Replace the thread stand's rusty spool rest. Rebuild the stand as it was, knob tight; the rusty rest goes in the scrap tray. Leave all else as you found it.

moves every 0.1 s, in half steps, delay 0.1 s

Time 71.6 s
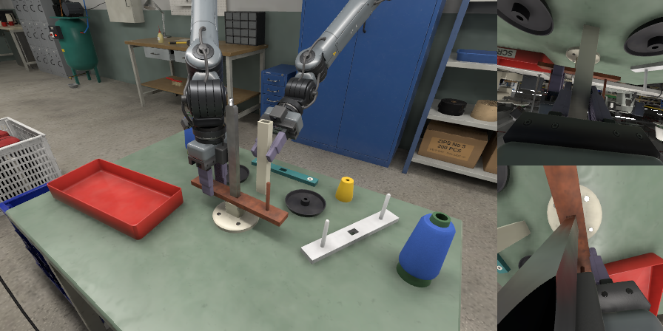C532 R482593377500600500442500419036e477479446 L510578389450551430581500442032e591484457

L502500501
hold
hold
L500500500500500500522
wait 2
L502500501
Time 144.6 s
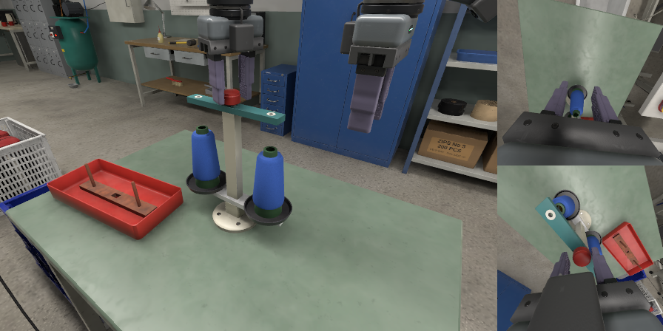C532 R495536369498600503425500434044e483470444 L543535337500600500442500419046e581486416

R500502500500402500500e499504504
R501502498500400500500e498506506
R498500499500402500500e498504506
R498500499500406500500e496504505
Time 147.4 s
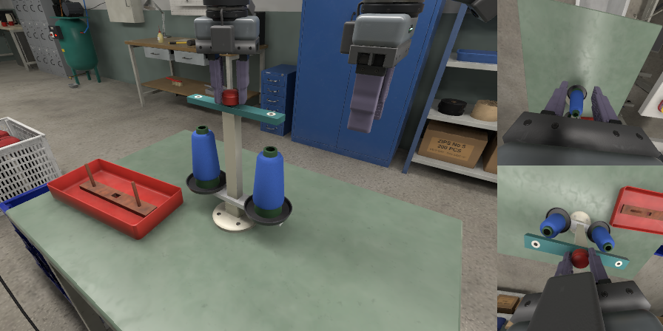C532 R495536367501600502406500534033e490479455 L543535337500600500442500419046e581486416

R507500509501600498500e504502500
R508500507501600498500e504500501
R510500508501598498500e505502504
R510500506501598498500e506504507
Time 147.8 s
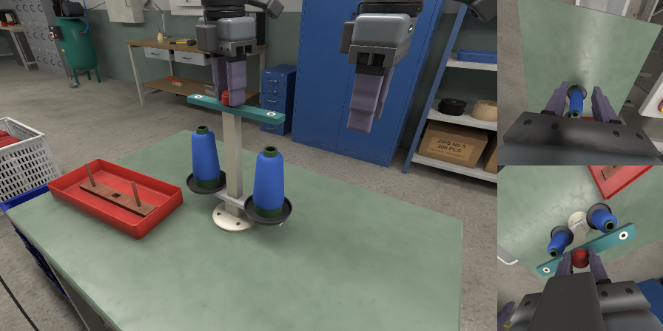C532 R494536368502600501456500590033e489479455 L543535336500600500442500419046e581486416

R510500506501598498500e507506509
R511500504501584498500e507506509
R511500504499564497511e506506507
R510500502499544497500
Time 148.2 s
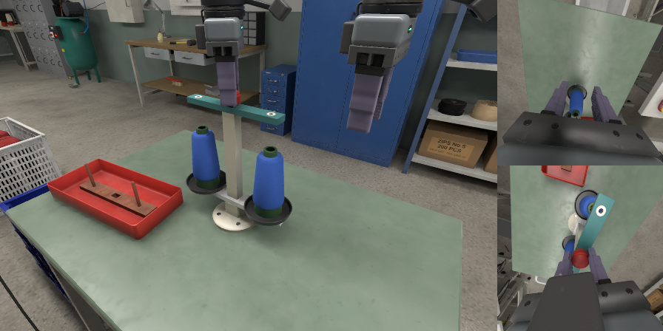C532 R494537368502600499518500598033e490480456 L543535337500600500442500419046e581486416

R510500502501528498500
R510500502499516497500
hold
hold
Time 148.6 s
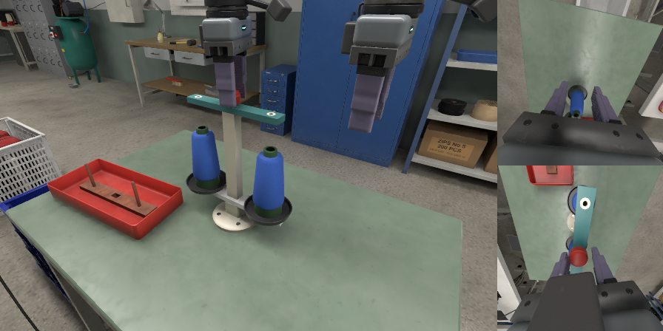C532 R496537368503600499532500595044e491480457 L544535337501600500442500419046e581486416

hold
hold
hold
R500500500500458500500
R500500500500414500500
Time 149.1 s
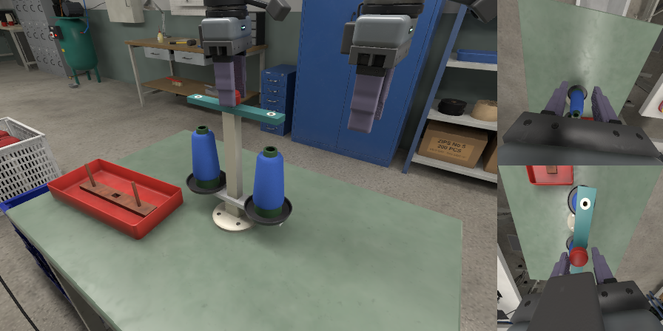C532 R496537368503600499527500596044e490480456 L543535337500600500442500419046e581486416

R500500500500402500500
R499500502500402500500
R499500502500402500500e483474467
R500500500502402501500
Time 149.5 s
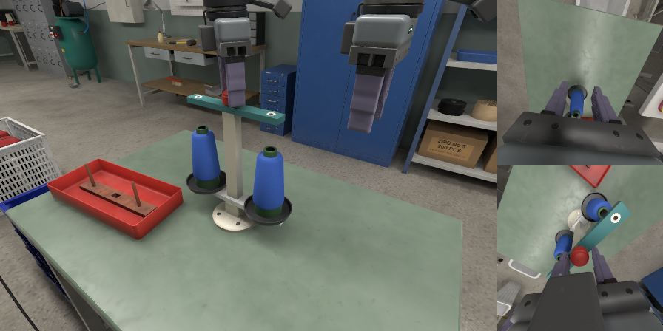C532 R496537369503600501454501589044e487476451 L543535337500600500442500419046e581486416

R498498499502402501500
R500498500500402500500
R499500502500402500500
R497500501502402501500e489482485
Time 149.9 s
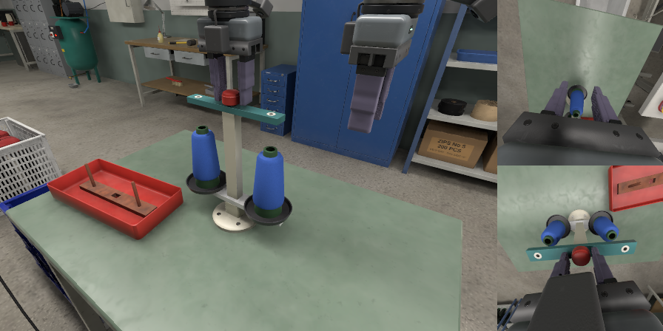C532 R496537369501600503405500532044e483470444 L543535337500600500442500419046e581486416

R498500499503402499500e500494496
R502500501501402498500e502502501
R500500500500402500500e499502502
R498500499500400500500e500504504
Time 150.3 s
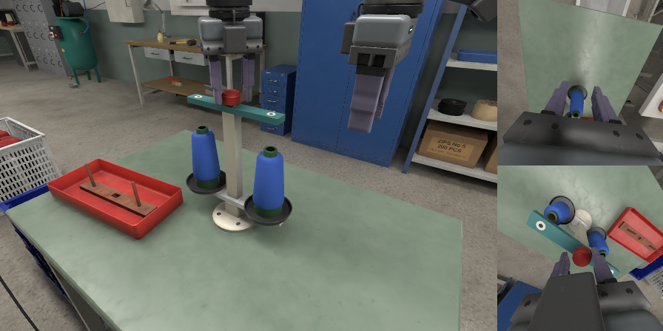C532 R495537369499600503409500458044e483469444 L543535337500600500442500419046e581486416

R498500499500400500500e499504504
R500500500500402500500e499504504
R501500498500402500500e498504506
R500500500500402500500e498504506
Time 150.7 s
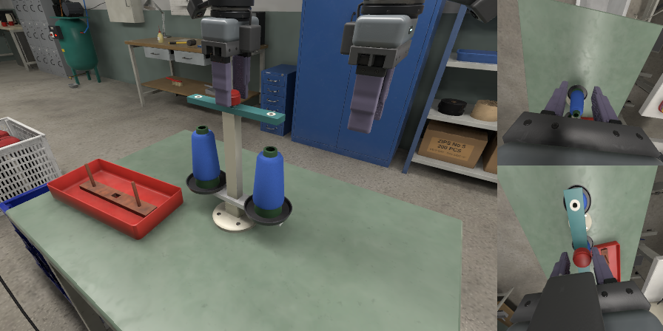C532 R495536368497600502463500407044e482470445 L543535337500600500442500419046e581486416

R498500499500404500500e496506505
R500500500500414500500e498506506
R501500498500448500500
R501500498e484484487
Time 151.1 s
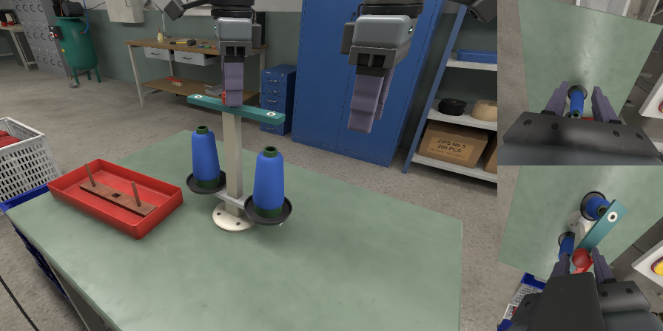C532 R495537368497600499529500404044e482470446 L543535337500600500442500419046e581486416

R500500500500498500500e478476480
R498500499500498500460e479478483
R500500500500484500460e485484488
R500498500500472500460
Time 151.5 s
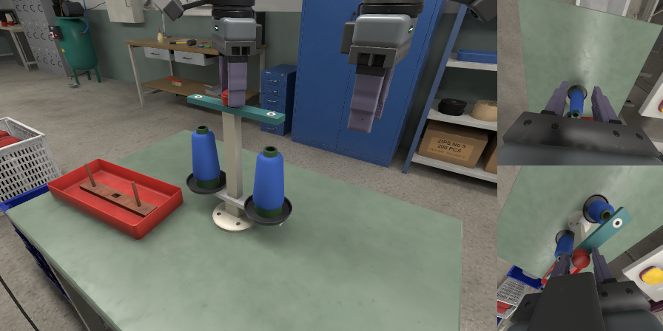C532 R495537368497600499534500406044e477466442 L543535337500600500442500419046e581486416

hold
R500500500501500498500
R500502500500520500467
R502502501500540500500
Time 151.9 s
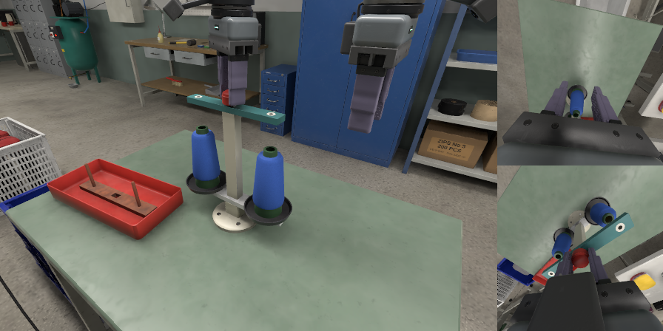C532 R495536368497600499541500409032e477466442 L543535337500600500442500419046e581486416

R501502503500566500500e521518513
R501502503500588500500
R501502503500598500500
R500502504500600500500
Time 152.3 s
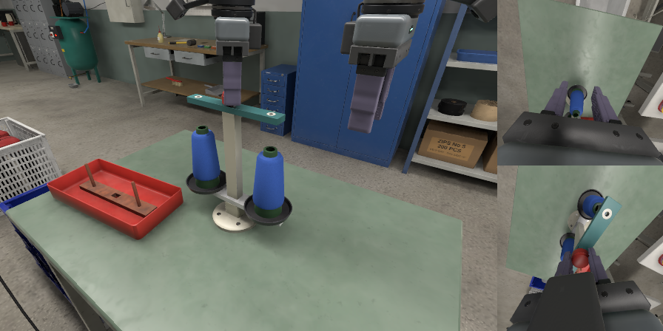C532 R495536368496600500488500401032e482469444 L543535337500600500442500419046e581486416

R500502504500600500500
R502502505500600500500
R502502507500600500500
R503502508500600500500
